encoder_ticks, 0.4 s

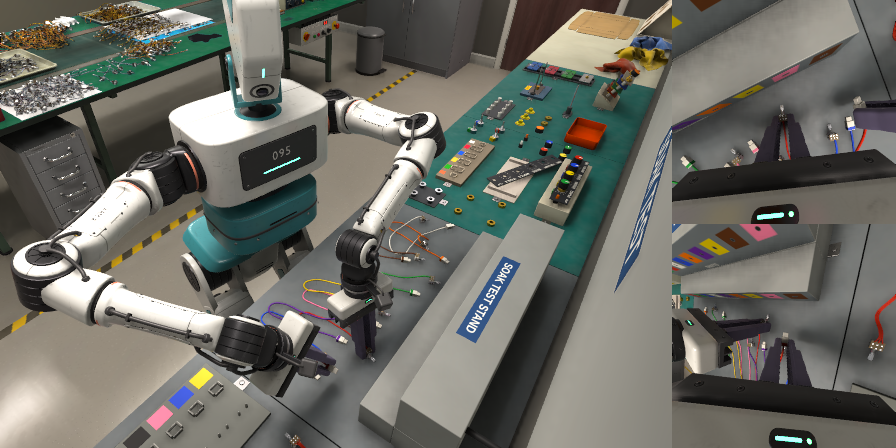R joints 103 55 -111 95 128 -58 16, 493 -165 68, 4 59 -81, 19 -80 -57, 11. L joints 103 -1 -112 80 97 -68 74, 494 -55 15, 18 -1 -98, -7 -100 0, 14. Torso joints 269. Base. Camera 851 -470 820, -57 51 -65, 66 75 2
3221,2673,785,3132,3504,1393,2232,11,3225,2041,776,2956,3154,1269,2894,14,269,0,0,2048

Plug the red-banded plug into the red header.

3221,2673,785,3132,3504,1393,2231,0,3257,2047,809,2969,3176,1233,2891,0,269,0,0,2048
